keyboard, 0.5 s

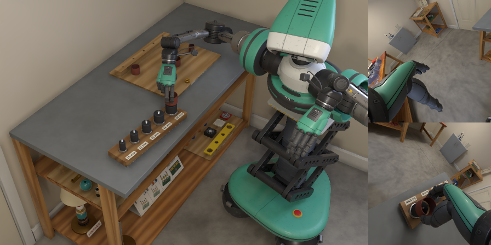R -48 1217 1520, -1 100 0, -12 0 -99, 48, tips 16 14 125, 24 78 125, 6 77 125, -10 43 56, -22 42 51. L 380 1029 1051, 0 100 0, 73 0 69, 96, tips 15 12 123, 21 -106 124, 4 -106 125, -13 -107 122, -28 -104 102. Base. Camera 1337, 0 67 74, 100 -1 0

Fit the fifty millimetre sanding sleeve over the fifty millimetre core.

R> f24 x15 thumb -1 1 -1
